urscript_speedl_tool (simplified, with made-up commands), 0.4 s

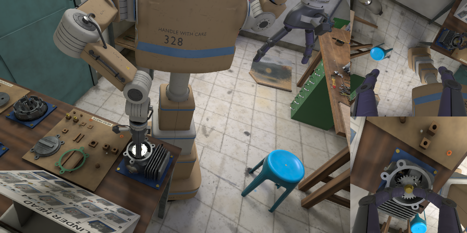R -66 702 450, -1 100 -1, -8 1 100, 15, tips 0 -16 129, 0 16 130. L 341 305 528, 0 100 0, -100 0 -9, 126, tips 0 75 146, 0 -74 147. Base. Camera 790, 8 74 67, 99 -10 0

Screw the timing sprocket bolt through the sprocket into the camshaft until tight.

right: speedl(in_tool([-0.002, 0.002, 0.000, 0.00, -0.02, -2.02]), a=5)
right: rq_move(224)
right: set_thumb([0.000, 0.000, 0.000])
right: set_index([0.000, 0.000, 0.000])
left: speedl(in_tool([0.000, 0.000, 0.000, 0.00, 0.00, 0.00]), a=5)
left: rq_move(0)
left: set_thumb([0.000, 0.000, 0.000])
left: set_index([0.000, 0.000, 0.000])
set_base([0.000, 0.000, 0.000])
